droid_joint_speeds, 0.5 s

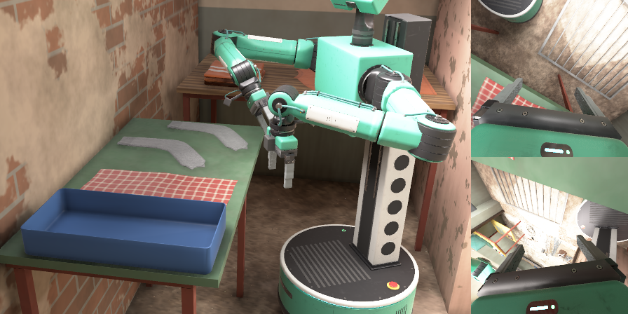R joints 96 22 -94 111 -61 54 82, 418 104 121, -31 56 -77, -13 -83 -55, 110. L joints 92 74 -83 110 94 -98 36, 508 431 116, 0 0 -100, 0 100 0, 110. Torso joints 522. Base. Camera 990 1618 731, -26 -88 -41, -96 28 2

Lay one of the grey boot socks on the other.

[-0.01, 0.03, 0.04, 0.00, -0.50, 0.72, 0.05, 0.00, 0.00, 0.00, 0.00, 0.00, 0.00, 0.00, 0.00, 0.00, 0.000, 0.000, 0.000, 0.000]
